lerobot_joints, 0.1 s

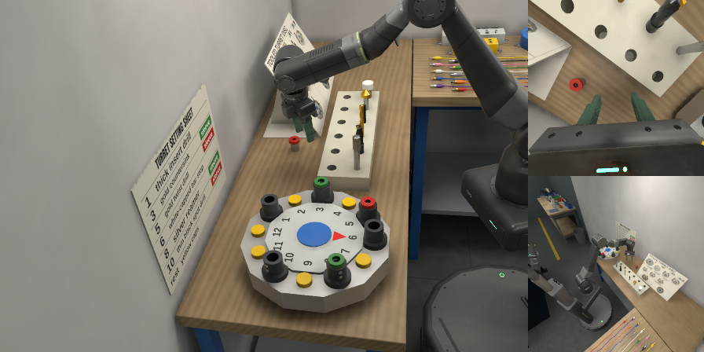R joints 19 46 64 -5 75 -36, 579 -270 124, -10 -5 -99, -31 95 -1, 52. Torso joints 454. Base. Camera 781 919 895, -5 -80 -60, -98 16 -13
{"j1.pos": 19.3, "j2.pos": 45.5, "j3.pos": 64.4, "j4.pos": -4.8, "j5.pos": 74.6, "j6.pos": -36.1, "grip.pos": 47, "t1.pos": 454.3, "forward.pos": 0.0, "left.pos": 0.0, "turn_left.pos": 0.0}

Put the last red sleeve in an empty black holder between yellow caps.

{"j1.pos": 22.8, "j2.pos": 50.3, "j3.pos": 57.8, "j4.pos": -6.0, "j5.pos": 76.7, "j6.pos": -45.0, "grip.pos": 47, "t1.pos": 454.3, "forward.pos": 0.1, "left.pos": 0.0, "turn_left.pos": 0.0}
